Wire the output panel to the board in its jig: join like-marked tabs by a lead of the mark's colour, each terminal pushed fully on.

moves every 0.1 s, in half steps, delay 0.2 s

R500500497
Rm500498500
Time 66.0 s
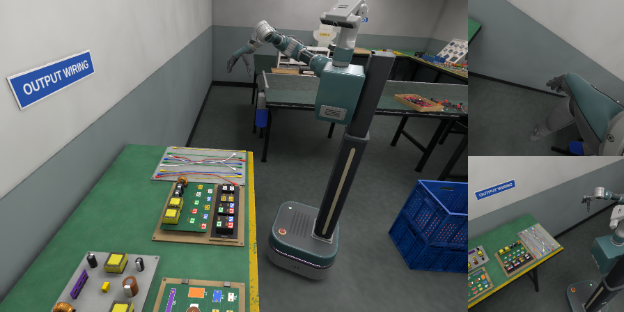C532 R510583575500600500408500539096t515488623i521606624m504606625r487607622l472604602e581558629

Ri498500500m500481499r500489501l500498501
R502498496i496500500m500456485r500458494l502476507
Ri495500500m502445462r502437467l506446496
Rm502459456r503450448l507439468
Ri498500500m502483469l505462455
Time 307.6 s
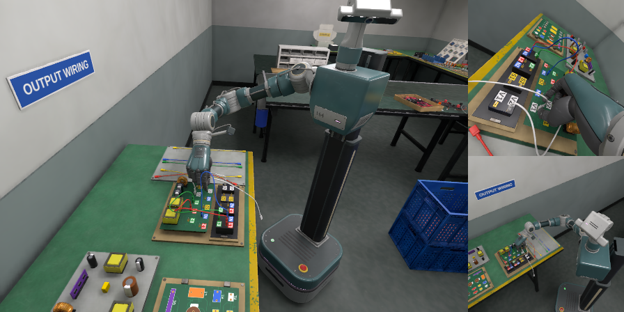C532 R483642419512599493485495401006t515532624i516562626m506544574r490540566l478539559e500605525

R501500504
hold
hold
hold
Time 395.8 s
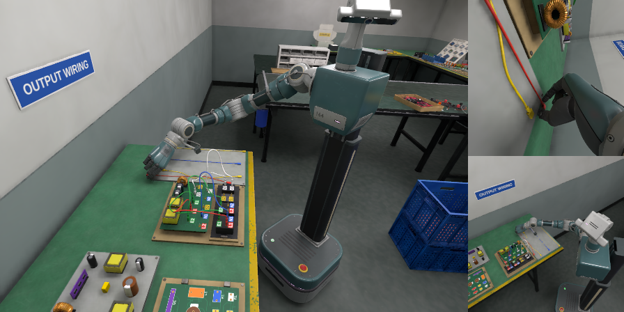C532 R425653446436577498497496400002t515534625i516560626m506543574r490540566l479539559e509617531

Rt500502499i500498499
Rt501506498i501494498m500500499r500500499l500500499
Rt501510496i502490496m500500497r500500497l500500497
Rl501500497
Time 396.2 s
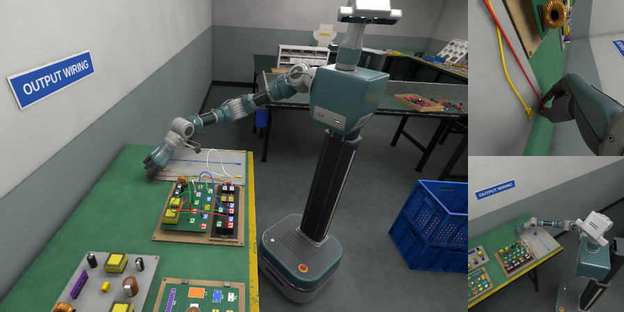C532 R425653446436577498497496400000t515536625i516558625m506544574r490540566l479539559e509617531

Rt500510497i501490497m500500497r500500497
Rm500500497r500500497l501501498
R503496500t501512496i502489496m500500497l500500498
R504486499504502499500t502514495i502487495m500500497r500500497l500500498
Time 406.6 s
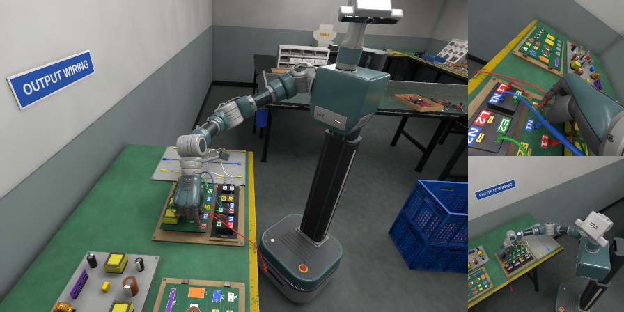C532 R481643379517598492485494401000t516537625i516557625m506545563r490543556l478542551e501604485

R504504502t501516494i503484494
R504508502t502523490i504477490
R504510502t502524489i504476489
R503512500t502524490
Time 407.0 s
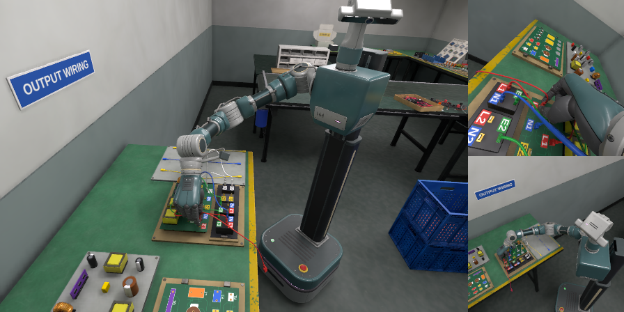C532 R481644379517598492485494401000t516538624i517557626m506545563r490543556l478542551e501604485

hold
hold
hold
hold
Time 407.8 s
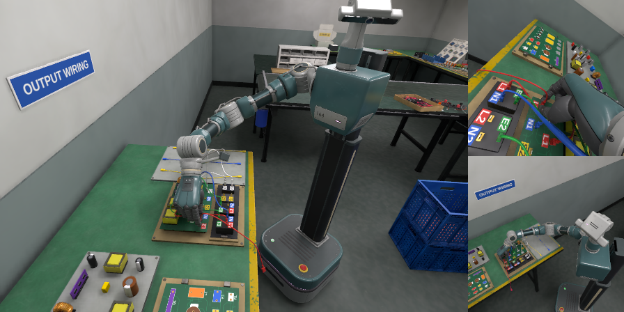C532 R481644379517598491484494401000t516538624i519557626m506545563r490543556l478542551e501605485

R504512502
R504514502
R504516502
R504518502
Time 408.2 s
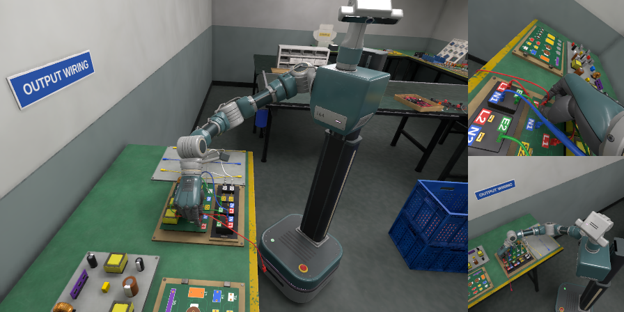C532 R481644379517598491484494401000t516538624i516557625m506545563r490543556l478542551e501605485

hold
hold
R504514502
hold
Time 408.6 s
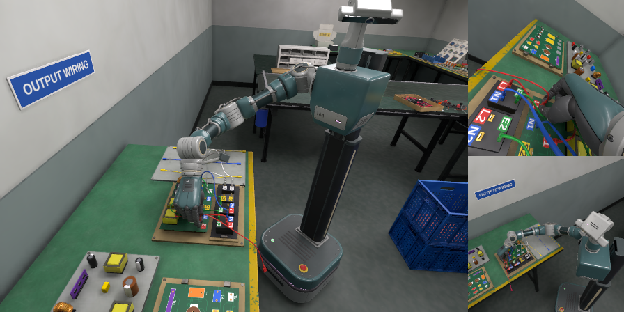C532 R481645380517598491484494401000t516538624i516557625m506545563r490543556l478542551e501605485

Rt503531485i506469484
R504516502t504533482i507466481
R504518502t504534482
R504520502
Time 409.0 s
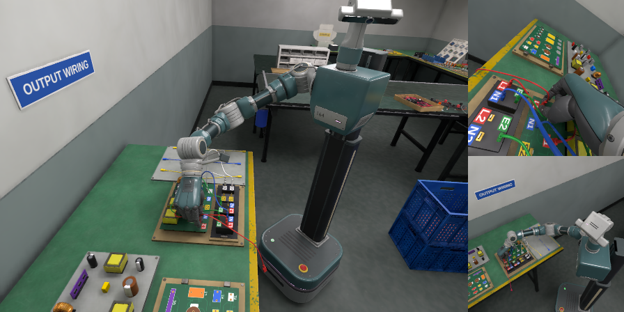C532 R481645380517598491484494401000t516539624i516557625m506545563r490543556l478542551e501605485

R504522502i507465480
hold
hold
hold
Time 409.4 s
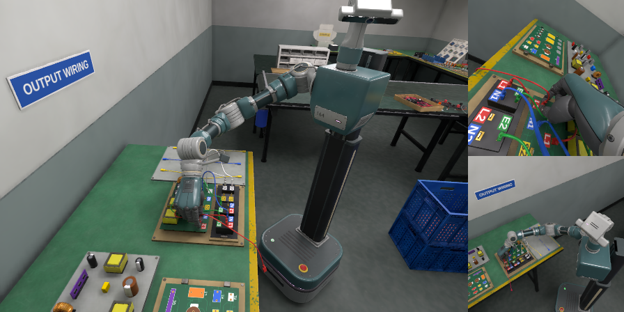C532 R481646380517598491485493401000t516539624i516557625m506545563r490543556l478542551e502606485

R503508500t504533483i507466481
R503496500t502524489i505475488m500500502r500499502l501499502
R503494500t500507497i501491496m500499507r500498506l501499503
R503496500t499496500i500502500m500497508r500499506l501498507
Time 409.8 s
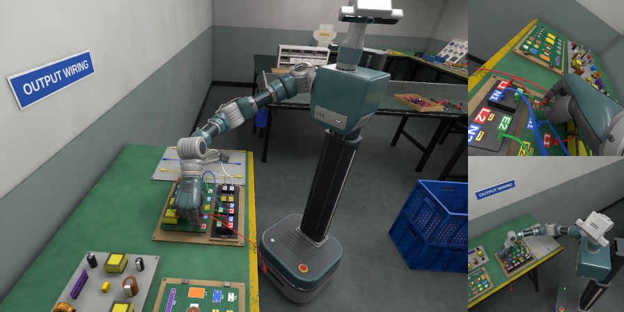C532 R481645380517598492485494401000t516539624i516557625m506545563r490543556l478542551e501605485

Rt499495500i500503500m500499508r500499504
Rt499496500i500503500r500500502l500499504
Rt499496500m500501503r500500502l500499502
Rt499497501r500500502
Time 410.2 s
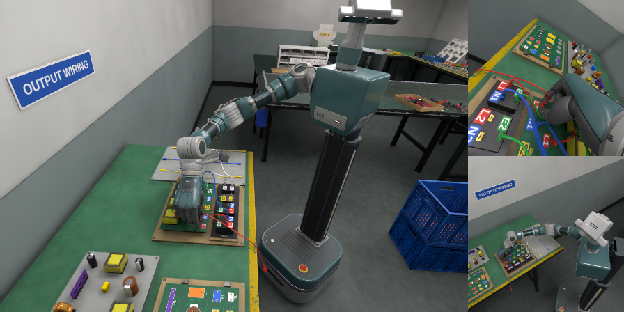C532 R481645380517598492485494401002t516534624i516560625m506543572r490541563l479540558e501605485

Ri500499500r500500502
R503498500
R504490499502500506500r500499501
R504482499505500509500t499500500r500499501
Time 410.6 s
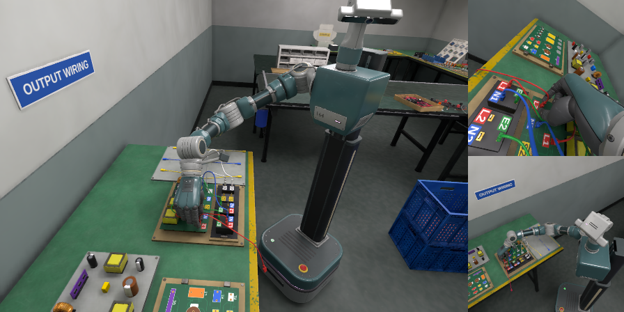C532 R481645380517598492485495401005t515532625i516561625m506543574r490541565l479539559e501605485

R504484499503500508500
R503494500
Rt500501500
hold
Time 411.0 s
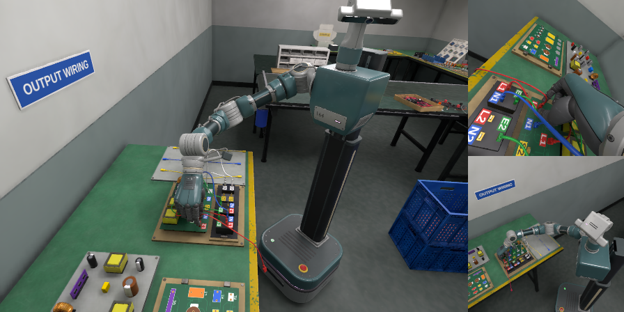C532 R481642380512599494485496401005t515532625i516560625m506543574r490540566l479539559e500603485

hold
hold
hold
R504482499t500502500
R504460499t500506498i500496499
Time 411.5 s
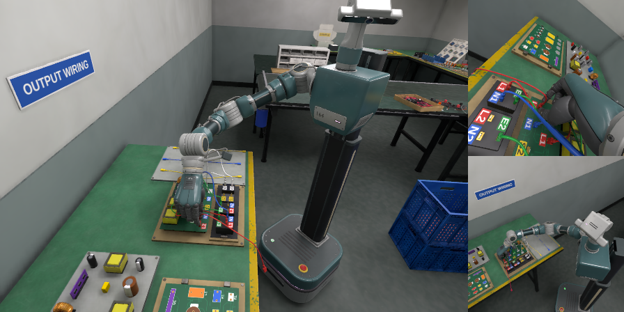C532 R481642380512599494485496401003t515533625i516560625m506543574r490540566l479539559e500603485

R504436499498498501500t500502500i500499500
R511426501t500504499i500497499
R533432507t501508498i501493498m500500498r500501498l500501498e487474510
R557454512498500501500t501500500i500501500m500500501r499500500l500500501e490488520
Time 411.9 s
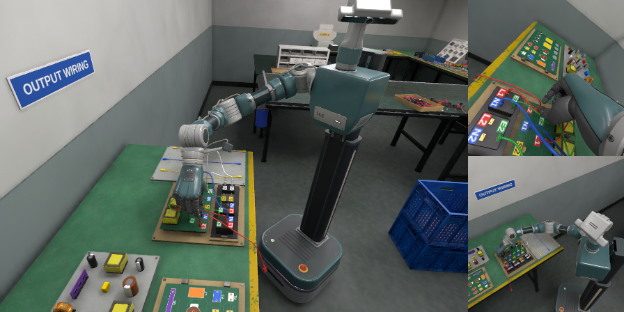C532 R482631380512599493486495401000t515537624i516558625m506543574r490540566l479539559e499599485

R567496514t500502499i500498499m500500499r500500499l501500500
R563534512t499494502i499504502m500500501r500500501l500500501
R539548508r500500501
R517542502t500496501
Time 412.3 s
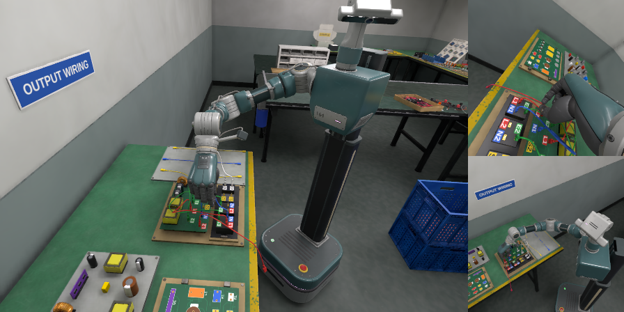C532 R494629382511599492485494401000t515539623i516556624m506544573r490540565l479539559e498600490

R506526501
R504508499
Rt500499500
hold
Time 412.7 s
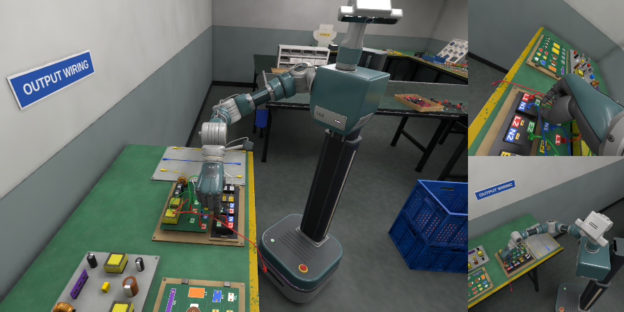C532 R495634382512599493485494401000t515536624i516559626m507543574r490540566l478539559e499603491

R503500500
R502506499
R502514499
R502518499
R503516500
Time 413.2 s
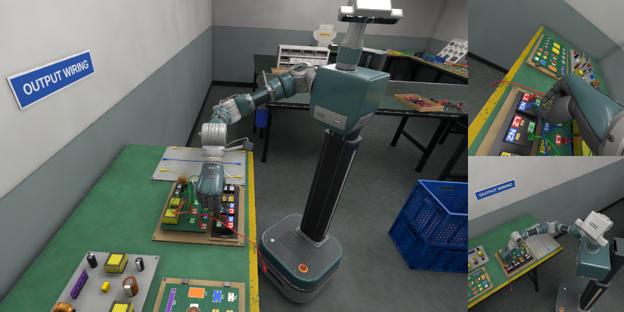C532 R495636382512599493486494401001t515535624i516559626m507543574r490540566l478539559e499604491

R506508501
hold
hold
Ri500500499
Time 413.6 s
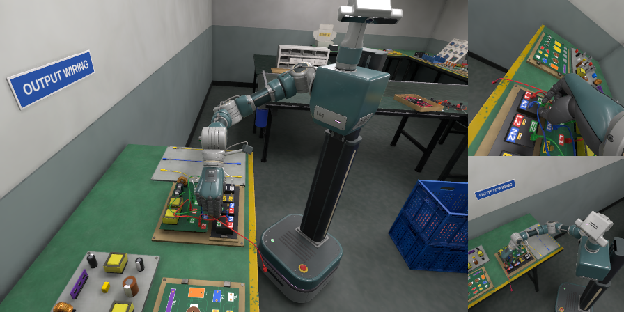C532 R496638382512599493486494401001t515535624i516559626m507543574r490540566l478539559e500605491

Rt500502500i500496499
R503500500t500504500i501495500
R503500500500502500500t500504500
Ri500499500
Rt501505498i501495498
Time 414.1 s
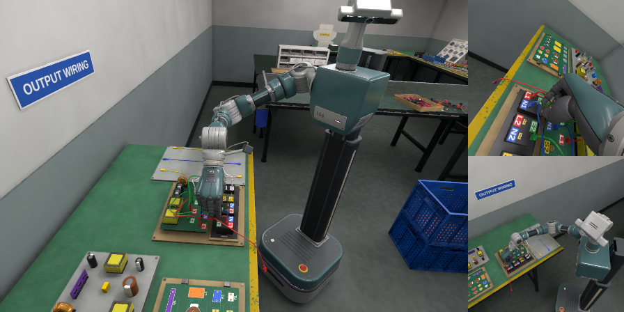C532 R496638382512599492485494401000t515537625i516556626m507543574r490540566l478539559e500605491

Rt501509497i501490497m500500497r500500497l501500498
Rt501512496i502488496
R503502500m500500497r500500497l501500497
R503504500m500500497r500500497
R503508500m500500497l501500498
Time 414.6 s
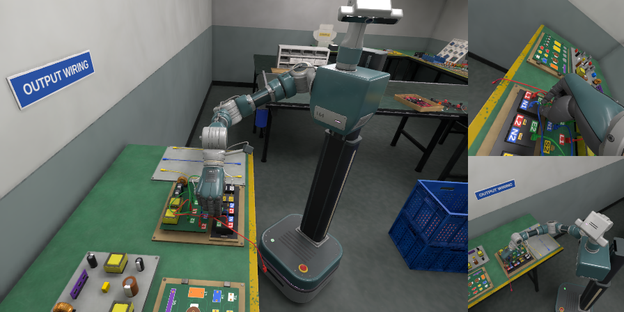C532 R496638382512599492485494401000t515539624i516554626m507544571r490540563l479539557e500605491

R503510500m500500497r500500497l500500498
R501514502
R502518503503500500500m500500497r500501497l500500498
R502522503
R502524503m500500497r500501498l500501498
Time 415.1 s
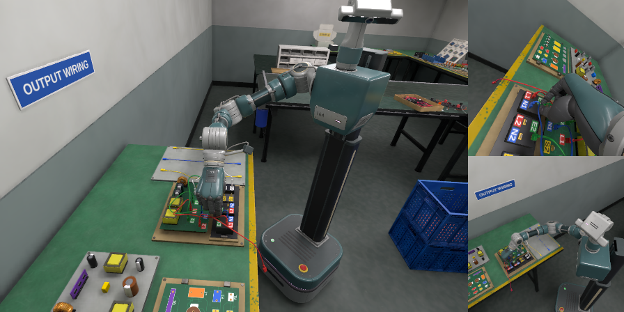C532 R496638382512599492485494401000t515539624i517554626m507544567r490540560l479539554e500605491

R502524503
hold
Rt501510497m500501498r500501499l500501499
hold
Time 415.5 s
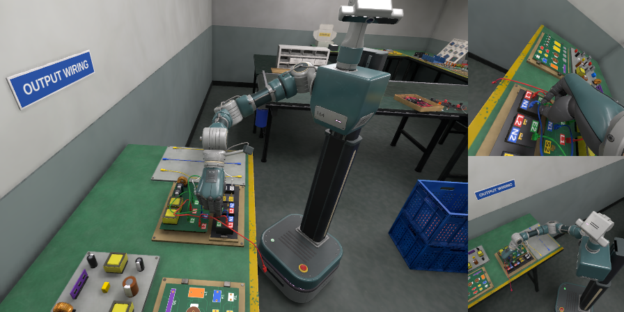C532 R496638383511599492485494401000t515539624i517554626m507544564r490541558l478540552e500605491

R501522502m500501499
R503510500t501507498i501493497m500500502r500500501l500500501
R503498500t500501499i500499499m500499507r500497503l501499504
R503496500t500497500i499504500r500499506l501498507
R503496500t500497500i499504500m500499508r500499505
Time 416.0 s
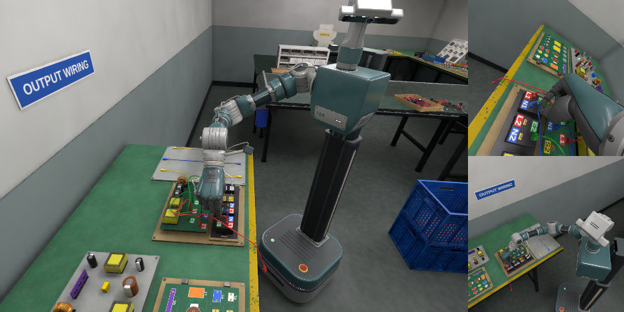C532 R496638382512599493485495401000t515539624i517554625m507545564r490542557l478541552e500605490

R501496502t500497500i499504500r500500504l500499504
R501496502498498501500
Rm499500502r500500502
Rr500500502
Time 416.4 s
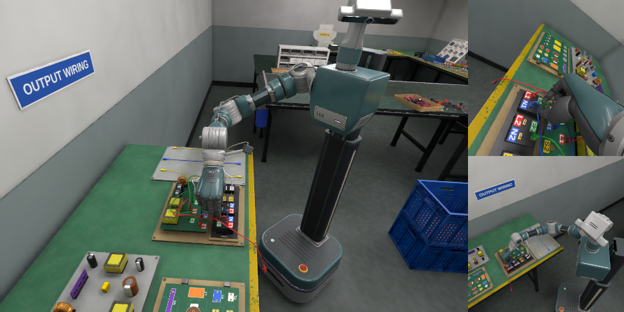C532 R495638383512599493485495401000t515535624i516558625m507543573r490540564l479539559e500605491

Rt500500501i500500501
hold
R502496499i500499500
R502476499
R506458498
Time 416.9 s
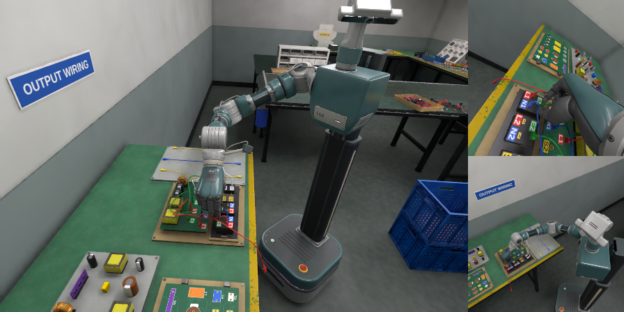C532 R495638383511599493485494401001t515535625i516559626m506543574r490540566l479539559e500605491

R520462487
R532482476
R532508473e506500475
R521528478
